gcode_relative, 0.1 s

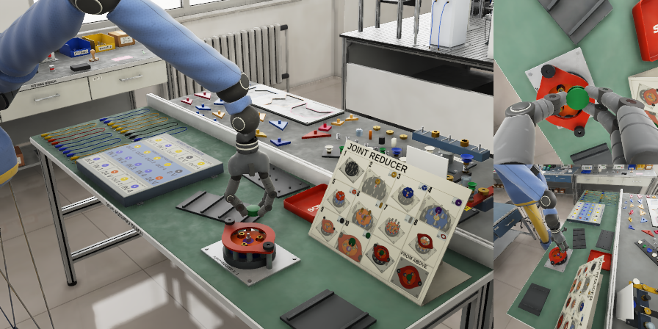R 171 -938 129, 1 -2 -100, 49 -87 2, 24, tips 0 -24 175, 15 24 177, -15 22 177. Base. Camera -1157 -1422 905, 85 32 -41, 32 -94 -6

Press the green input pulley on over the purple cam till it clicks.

G91 G1 X-12.1 Y0.9 Z-7.0 A-0.1 B-0.1 C-1.1 S9.3
